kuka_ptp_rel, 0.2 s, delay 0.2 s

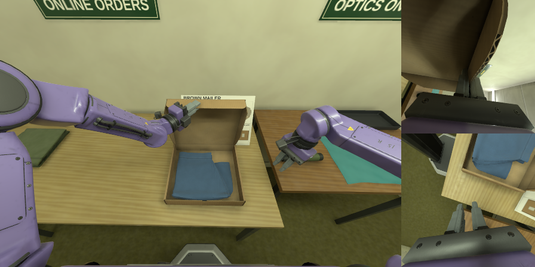R joints 118 78 62 119 73 103 -111, 409 -297 254, -8 16 -98, 88 48 0, 20. L joints 136 10 21 110 -54 63 -108, 616 19 372, 76 -66 0, 0 0 100, 7. Torso joints 827. Base. Head 0 48. Camera 127 0 742, 67 0 -74, 0 -100 0

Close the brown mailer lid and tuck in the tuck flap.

R: PTP_REL {A1 -0.02, A2 -0.08, A3 0.00, A4 -0.06, A5 0.03, A6 -0.03, A7 0.02}
L: PTP_REL {A1 1.95, A2 1.61, A3 1.23, A4 -0.94, A5 0.19, A6 -9.94, A7 9.30}
L: GRIP(5.6)
